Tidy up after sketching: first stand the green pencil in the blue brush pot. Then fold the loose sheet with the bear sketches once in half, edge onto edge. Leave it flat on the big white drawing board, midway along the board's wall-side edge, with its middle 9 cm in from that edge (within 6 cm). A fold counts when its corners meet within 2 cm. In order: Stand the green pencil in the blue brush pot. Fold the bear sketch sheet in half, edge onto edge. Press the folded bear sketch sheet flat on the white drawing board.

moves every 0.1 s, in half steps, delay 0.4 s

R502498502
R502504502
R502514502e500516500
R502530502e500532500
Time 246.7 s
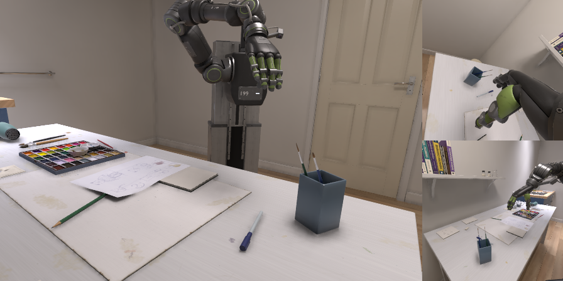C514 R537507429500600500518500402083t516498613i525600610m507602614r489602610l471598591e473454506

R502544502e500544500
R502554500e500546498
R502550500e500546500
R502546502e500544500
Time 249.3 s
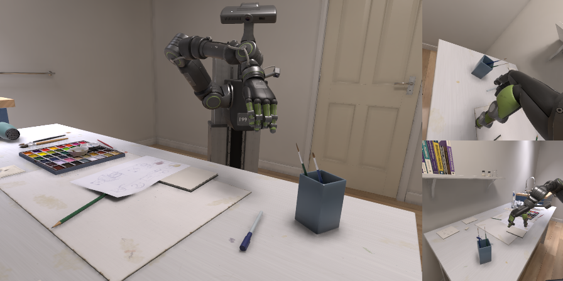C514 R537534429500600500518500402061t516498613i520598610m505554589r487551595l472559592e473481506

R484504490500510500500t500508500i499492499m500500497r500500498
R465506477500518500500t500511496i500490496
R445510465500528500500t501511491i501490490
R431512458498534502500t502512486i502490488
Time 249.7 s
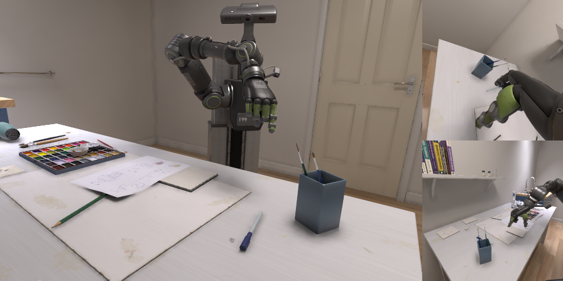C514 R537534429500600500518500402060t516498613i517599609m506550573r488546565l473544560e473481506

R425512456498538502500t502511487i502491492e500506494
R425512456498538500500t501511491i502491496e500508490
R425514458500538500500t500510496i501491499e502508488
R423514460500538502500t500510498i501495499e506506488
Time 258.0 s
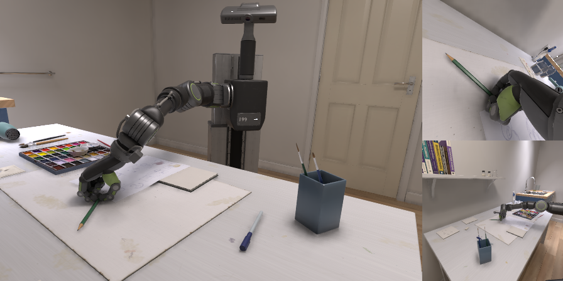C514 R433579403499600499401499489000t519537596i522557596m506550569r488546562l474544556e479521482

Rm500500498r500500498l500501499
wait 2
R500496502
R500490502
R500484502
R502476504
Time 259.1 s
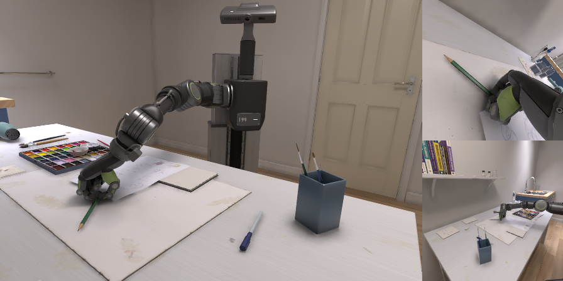C514 R432577403499600500401499489000t518538596i522557596m507550564r488546559l474545554e479519483

hold
hold
R502498502
hold
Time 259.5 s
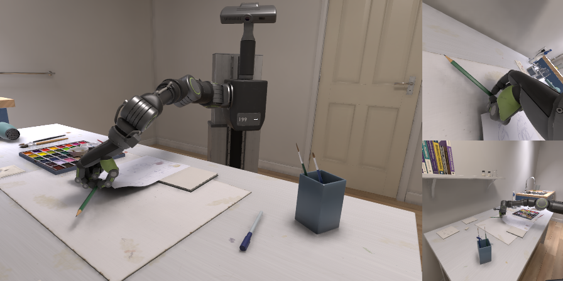C514 R432570403499600500401499489000t518538596i522557596m507550564r488546559l474545554e479516483

R504494502500500502500
R514480496504494506500
R526460489506488514500
R538440479508480520500
R547428475509476524500
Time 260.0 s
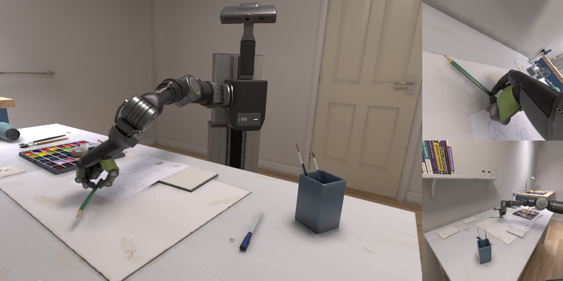C514 R432570403499600500401499489000t518538596i522557596m507550564r488546559l474545554e479516483

R551424475511474526500
R553424473511474528500
R553426475511474528500
R555428475511474526500
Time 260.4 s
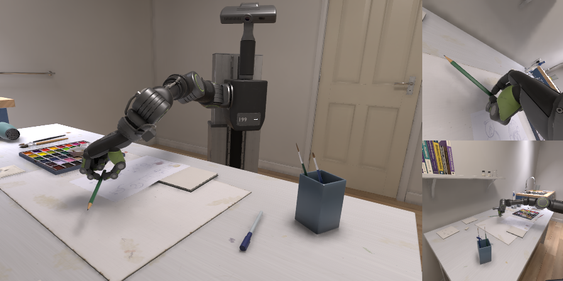C514 R439560399486599505404487477000t518538596i522557596m507550564r488546559l474545554e484512482

R559430475511474526500
R563434477511472528500
R563436477511472528500
R564436479509474526500
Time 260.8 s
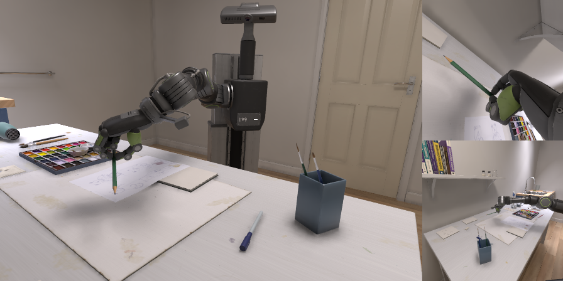C514 R449545393466594508414472458000t518538596i522557596m507550564r488546559l474545554e493509480

R568440480511474526500
R570442480511474528500
R572446482511472528500
R574450484509474526500
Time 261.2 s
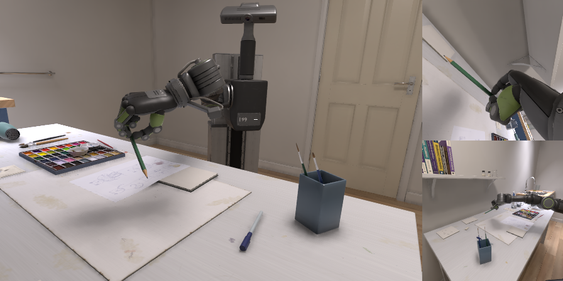C514 R461531388447585507430461440000t518538596i522557596m507550564r488546559l474545554e501508480

R576452486509474526500
R578454486511474526500
R582458488511472528500
R584462490511474526500
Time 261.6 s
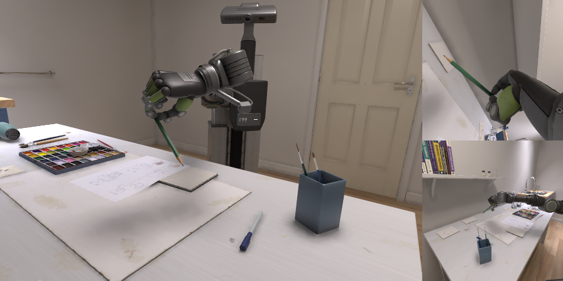C514 R475520383431572502451455425000t518538596i522557596m507550564r488546559l474545554e509509480

R586466492511474526500
R588468494511474526500e530492513
R588474496511474528500e526478517
R590476500509472526500e526470515
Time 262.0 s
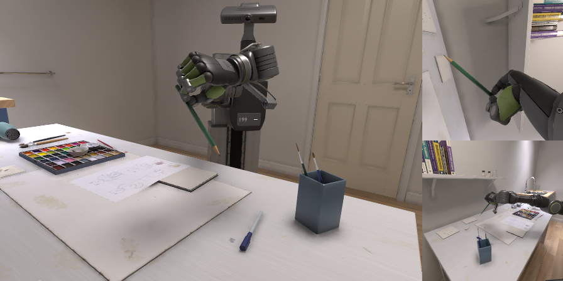C514 R491511380419558493475455414000t518538596i522557596m507550564r488546559l474545554e516509481

R592484502511472526500e528476519
R592486504511474526500e528482521
R594490508511474526500e528482519
R596494510511474526500
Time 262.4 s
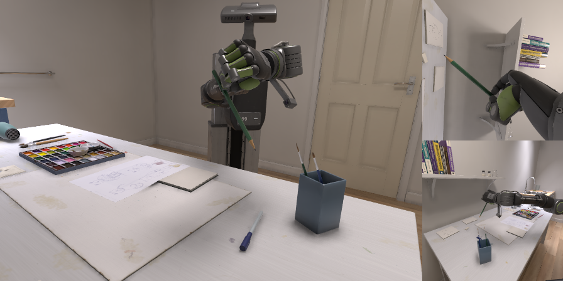C514 R509506379412543481500460408000t518538596i522557596m507550564r488546559l474545554e522506484

R596498514511472526500
R598502514511472526500
R598504516509472528500
R594506516509474526500
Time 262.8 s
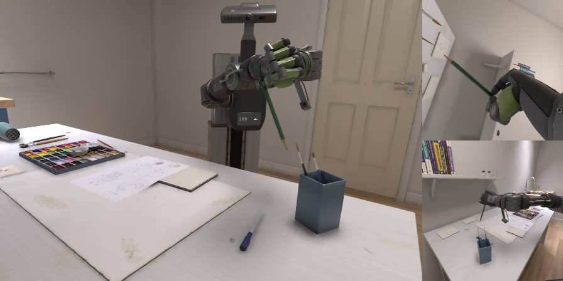C514 R528503379410528467524470408000t518538596i522557596m507550564r488546559l474545554e528502488

R576504514510480520500
R552500509508486514500
R526500505
hold
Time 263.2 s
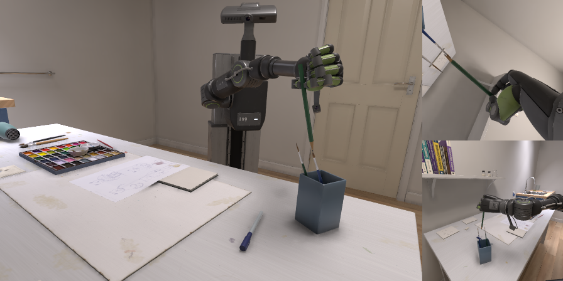C514 R548504381414513451546484413000t518538596i522557596m507550564r488546559l474545554e534501492

hold
R500496502
hold
hold
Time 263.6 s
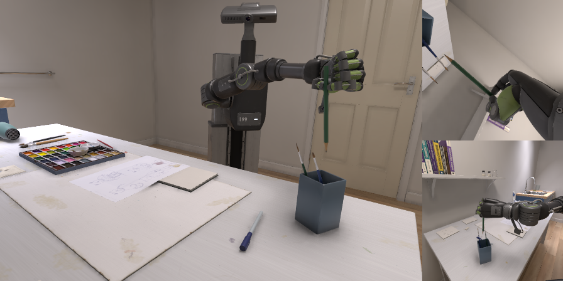C514 R555505382416510447553490416000t518538596i522557596m507550564r488546559l474545554e536503492

hold
hold
hold
R498498502
